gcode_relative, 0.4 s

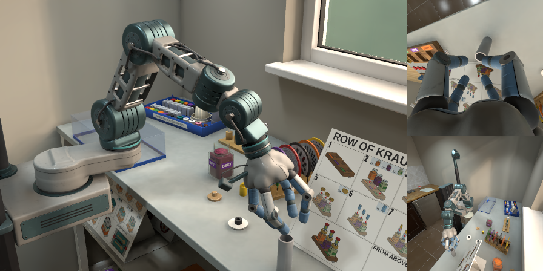R 356 -544 138, 21 -38 -90, 88 48 0, 48, tips 0 -34 158, 33 0 157, 0 33 157, -33 0 157. Base. Camera -302 -1128 701, 55 74 -39, 80 -60 -1

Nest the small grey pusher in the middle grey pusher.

G91 G1 X-1.0 Y0.1 Z-4.5 A0.0 B0.0 C0.0 S48.5
